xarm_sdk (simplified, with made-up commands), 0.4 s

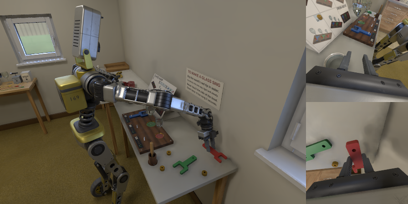R 478 -585 64, -4 -34 -94, 99 -10 0, 30. L 401 345 131, 1 -87 -50, -100 -1 0, 35. Base. Camera -189 -976 746, 51 72 -46, 80 -60 -5
right.set_servo_cartesian([477.9, -584.5, 63.6, -179.9, 20.2, 84.2])
right.set_gripper_position(231)
left.set_servo_cartesian([401.1, 344.7, 130.7, -179.6, -60.2, -90.0])
left.set_gripper_position(273)
base.move(0.0, 0.0, 0.0)

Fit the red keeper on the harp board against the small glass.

right.set_servo_cartesian([417.1, -571.0, 124.8, -179.8, 20.1, 84.1])
right.set_gripper_position(137)
left.set_servo_cartesian([401.0, 344.8, 131.1, -179.5, -60.2, -90.1])
